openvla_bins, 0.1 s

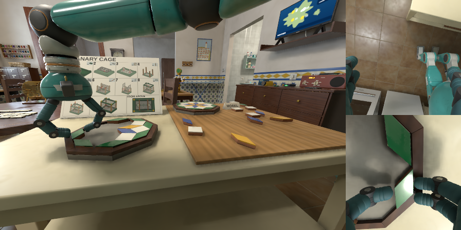R -242 47 316, -1 96 27, -75 17 -64, 27, tips 0 -22 129, 12 22 131, -12 21 131. L -401 -102 -51, 1 96 27, 95 -9 31, 126, tips 0 75 145, 12 -74 147, -12 -74 147. Base. Head -19 16. Camera 156, 0 -96 -27

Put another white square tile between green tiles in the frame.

133 124 127 128 131 129 69 128 126 128 128 130 128 128 130 128 128 128 128 128 128 128 255 128 128 128 128 128 128 128 128 128 128 128 128 128 128
